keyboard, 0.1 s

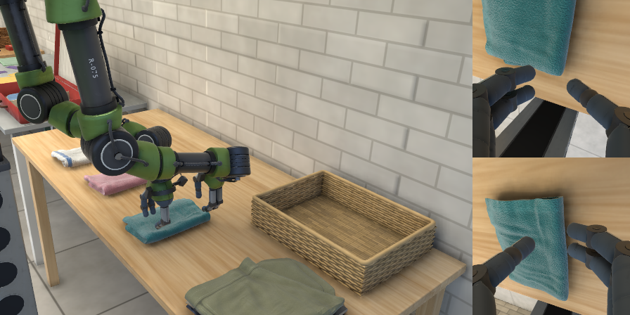R -84 681 1219, -23 93 30, 57 38 -72, 33, tips 0 -26 145, 12 24 147, -12 24 146. L -215 681 1115, -24 93 30, 58 38 -72, 32, tips 0 25 146, 12 -24 146, -12 -24 147. Base. Camera 777, 1 41 91, 100 -2 0

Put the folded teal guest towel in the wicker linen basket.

R> a1 w1 z3 thumb 0 -5 0 index 0 4 0 middle 0 4 0 L> a1 w1 z3 thumb 0 4 1 index 0 -3 -1 middle 0 -4 0
